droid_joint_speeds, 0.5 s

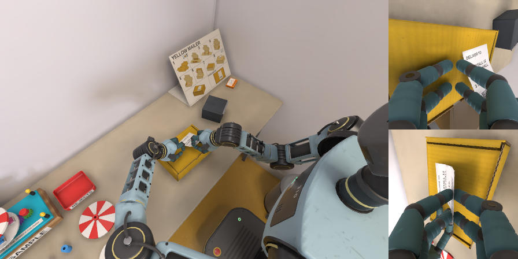R joints 18 2 -38 120 -8 -103 -148, 478 -46 912, 59 3 -81, -81 -5 -59, 0, tips 19 -6 131, 19 5 131, -19 4 130, -19 -7 130. L joints 84 32 -104 78 -53 45 -63, 535 15 871, 1 -67 -74, 1 -74 67, 3, tips 19 11 131, 19 -8 130, -19 -9 130, -19 11 131. Torso joints 675. Base. Camera 214 301 1595, 38 -46 -80, -75 -67 3

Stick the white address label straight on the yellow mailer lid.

[0.13, -0.07, 0.05, -0.04, 0.03, -0.10, -0.05, 1.00, 0.000, 0.000, 0.000, 0.000, 0.000, 0.000, 0.000, 0.000, 0.000, 0.000, 0.000, 0.000, 0.00, 0.00, 0.00, -0.01, 0.00, 0.00, 0.00, 0.78, 0.000, 0.000, 0.000, 0.000, -0.005, 0.001, 0.000, -0.006, 0.001, 0.000, 0.000, 0.000, 0.000, 0.000, 0.000, 0.000]
